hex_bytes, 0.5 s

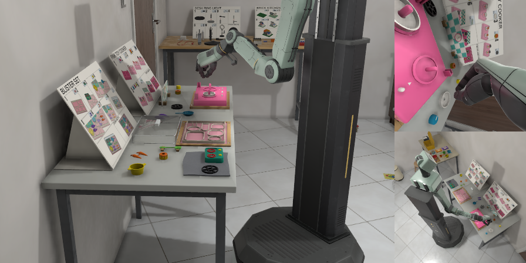R 34 509 2192, -8 80 60, -99 0 -13, 0, tips 20 46 149, 23 64 150, 8 52 90, -13 48 79. Base. Camera 601, 0 35 94, 100 1 0

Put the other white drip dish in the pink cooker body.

7AA8018898D07ED90FD2C8036F68017D0922801800800800800800800800800800
